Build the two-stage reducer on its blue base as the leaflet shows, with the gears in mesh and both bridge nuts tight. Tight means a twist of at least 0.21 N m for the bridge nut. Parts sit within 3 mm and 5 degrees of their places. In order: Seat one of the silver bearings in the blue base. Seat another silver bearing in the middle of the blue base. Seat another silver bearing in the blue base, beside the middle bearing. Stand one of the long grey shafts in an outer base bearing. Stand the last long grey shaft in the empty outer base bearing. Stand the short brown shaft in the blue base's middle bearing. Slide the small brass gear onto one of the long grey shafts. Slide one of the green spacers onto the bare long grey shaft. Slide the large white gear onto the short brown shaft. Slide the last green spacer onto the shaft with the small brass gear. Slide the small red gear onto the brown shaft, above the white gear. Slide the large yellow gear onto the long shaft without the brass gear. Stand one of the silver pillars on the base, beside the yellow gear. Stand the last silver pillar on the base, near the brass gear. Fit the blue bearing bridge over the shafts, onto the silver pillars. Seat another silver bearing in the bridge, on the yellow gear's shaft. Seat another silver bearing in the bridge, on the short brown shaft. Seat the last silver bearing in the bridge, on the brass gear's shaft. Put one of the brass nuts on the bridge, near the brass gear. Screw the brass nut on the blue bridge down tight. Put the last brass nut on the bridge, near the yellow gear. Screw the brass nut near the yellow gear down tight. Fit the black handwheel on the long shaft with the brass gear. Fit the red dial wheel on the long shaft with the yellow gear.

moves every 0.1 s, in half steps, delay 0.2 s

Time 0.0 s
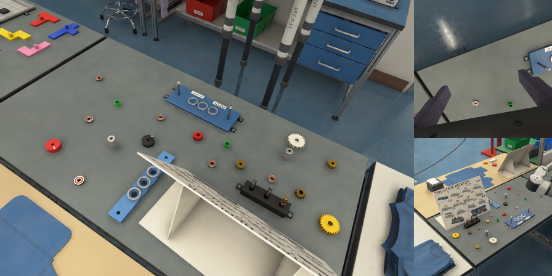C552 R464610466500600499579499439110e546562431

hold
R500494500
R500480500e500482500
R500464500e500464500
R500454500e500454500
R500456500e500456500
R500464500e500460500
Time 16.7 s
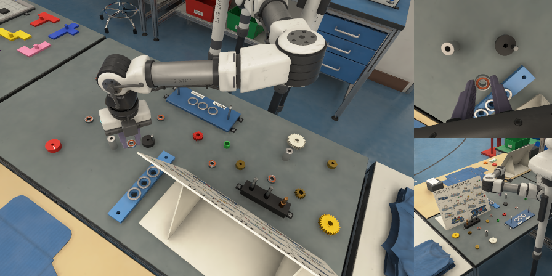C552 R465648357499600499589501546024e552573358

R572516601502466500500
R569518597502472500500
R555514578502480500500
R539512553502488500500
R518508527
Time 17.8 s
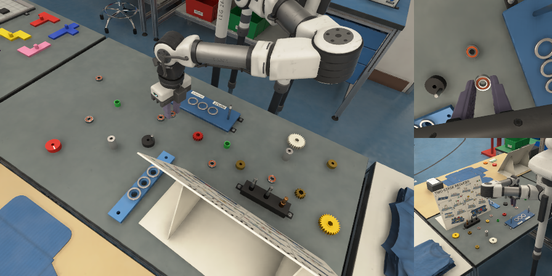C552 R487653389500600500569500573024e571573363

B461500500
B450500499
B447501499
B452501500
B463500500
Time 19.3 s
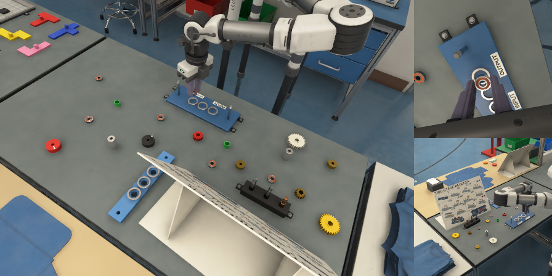C552 R503653415500600500569500573024e587573389

R500526490
R500524492500502500500
R499514496
hold
hold
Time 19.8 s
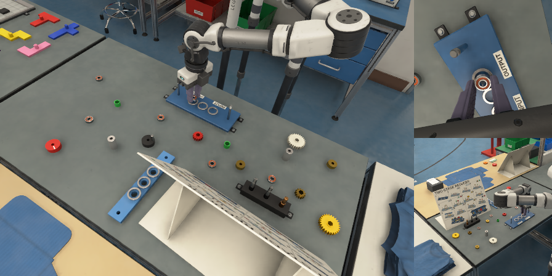C552 R503658413500600500569500572024e587576389

hold
R500502500
R500506500
R500508502
R500508500
R500508500
R500508500
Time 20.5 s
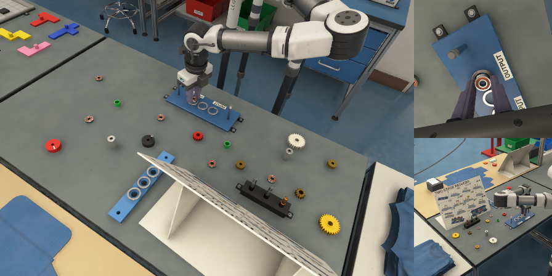C552 R503659414500600500569500572024e587576389

R500508500
R500508500
hold
R500500500
hold
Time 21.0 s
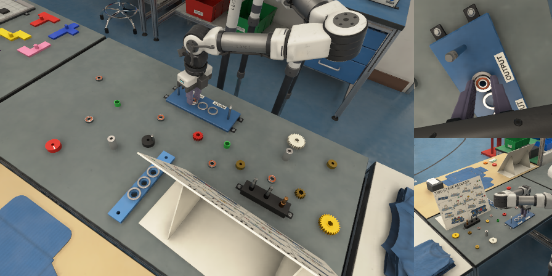C552 R503661414500600500569500572024e586577389

hold
hold
hold
hold
R500500500500500500512
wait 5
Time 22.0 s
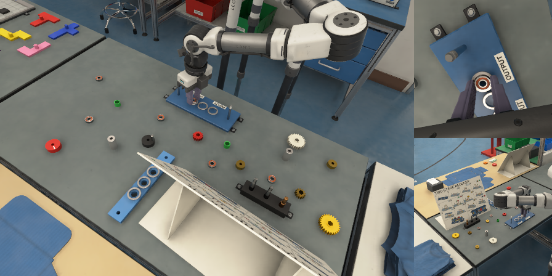C552 R503661414500600500569500572024e586577389

hold
R500484498
R502464491500502500514
R509460459
R519470422500500500500
R526482398
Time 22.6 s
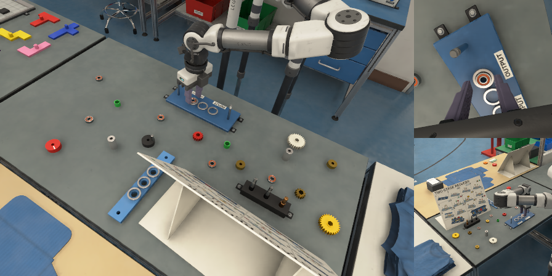C552 R503658413500600500569500572036e587575389

R528492389
R530498387
R530502387
R529504385
R530506387
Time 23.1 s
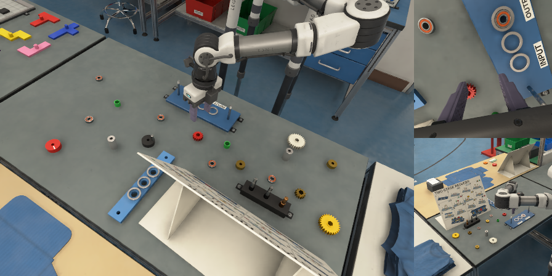C552 R510653387500600501570500572050e597571393

R529510391
R526514398
R518524426
R508534463
R500528490
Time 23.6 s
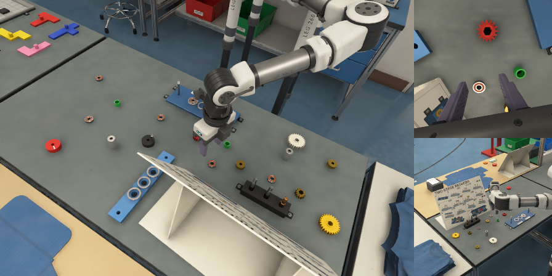C552 R518655357500600501570499572050e597573393

hold
R500500500
hold
R500500500498500500488
R500504500
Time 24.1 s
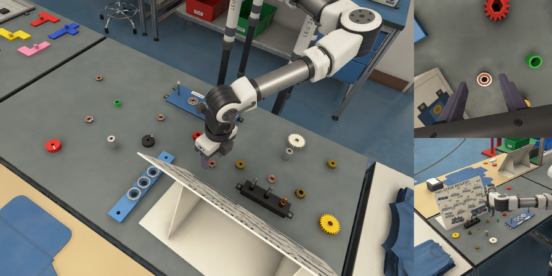C552 R519660352500600501570500572050e596576392

R502508502
R502510502
R502512502
R502512500
R500512500
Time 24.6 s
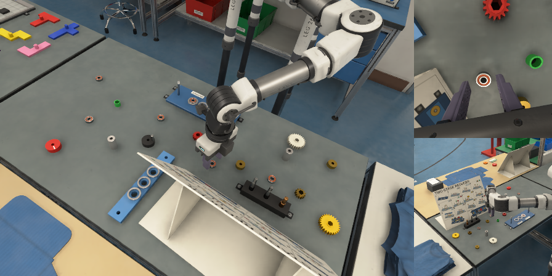C552 R519661352500600500570500572042e596577393

R500512500
R500512500
R500512500
R500510500
R500510500e502514502
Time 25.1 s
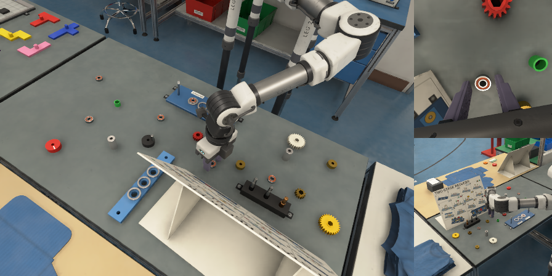C552 R520664352500600500570500572038e596579393

R500500500e502498500
Re498494500
hold
hold
hold
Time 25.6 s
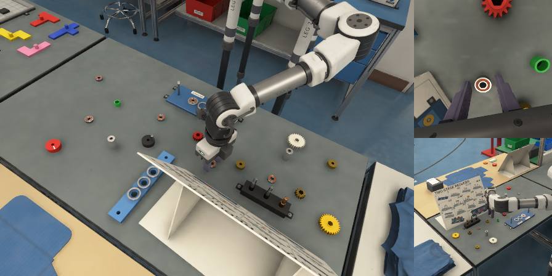C552 R520665352500600500570500572038e595579392

hold
R500496500500500500462
R500492500
hold
hold
hold
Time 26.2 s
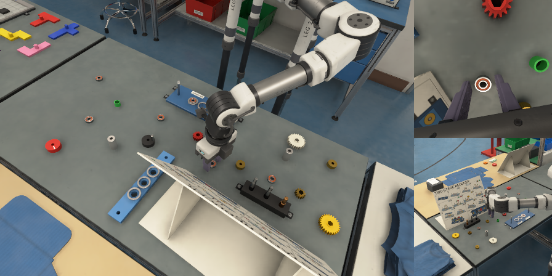C552 R520664352500600500570500572038e596579392

hold
hold
hold
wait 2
R499476506
R498452517
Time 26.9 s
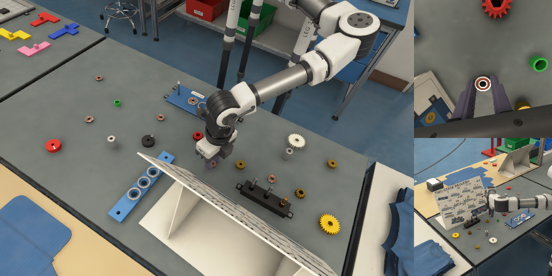C552 R520664352500600500570500572024e596578392

R494446555
R486454593500498500500
R485468616
R483480625502498500500
R482492627
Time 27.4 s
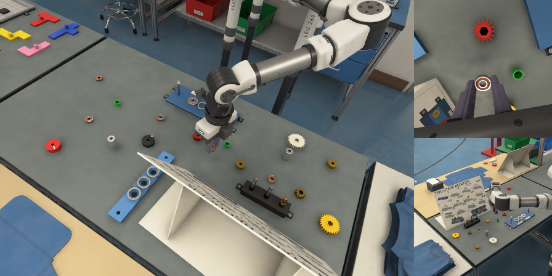C552 R518654364500600499569501572024e599571395

R482500627502498500500
R483504625502498500500e488506492
R483508617502498500500
R490522580
R495534540
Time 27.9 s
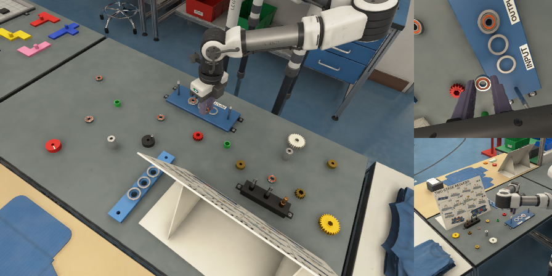C552 R513652397500600499568501573024e600568395

R497526515
hold
hold
hold
R500502498
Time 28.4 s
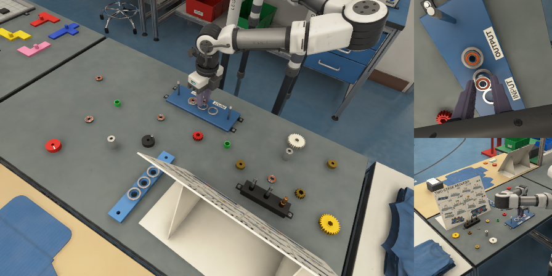C552 R512657409500600500568500574024e596572393

R500506498
R500508500
R502508500
R502508500
R500508500
R500508500
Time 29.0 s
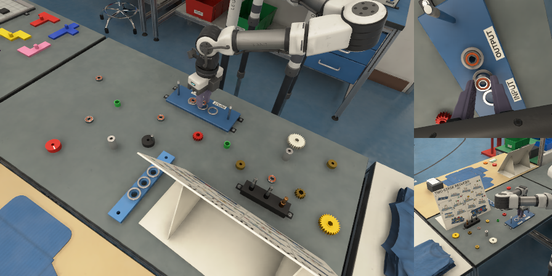C552 R512658409500600500568500574024e596572393

R500508500
R500508500
R500508500
R500508500
hold
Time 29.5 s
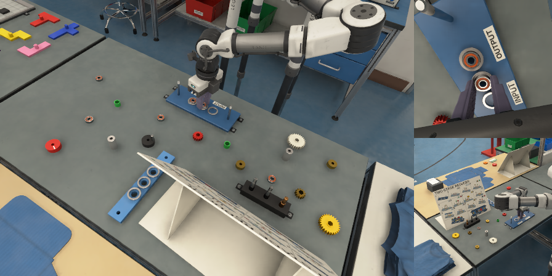C552 R512661409500600500568500574024e596574393

R500500500
hold
hold
hold
hold
hold
